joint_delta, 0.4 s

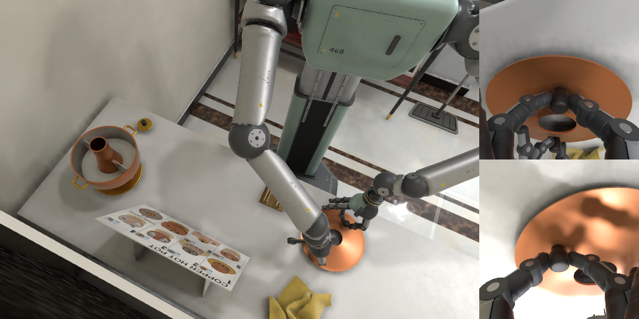R joints 66 2 -114 61 -43 3 -41, 485 80 41, -7 30 -95, -98 -20 1, 15, tips 0 -17 145, 23 89 140, 0 15 146, -23 87 141. L joints 29 50 -80 109 -32 -46 -11, 370 156 42, 25 -18 -95, 56 83 -1, 14, tips 0 17 144, 23 -90 140, 0 -14 146, -23 -89 140. Torso joints 935. Base. Camera 805 -170 1210, -45 -7 -89, -22 98 3

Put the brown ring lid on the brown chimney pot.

R576547531636449480568485t500521490i500493504m500467481r500502499 L540532554614322476657486t500480491i500506503m500531484r500508505 B500500500
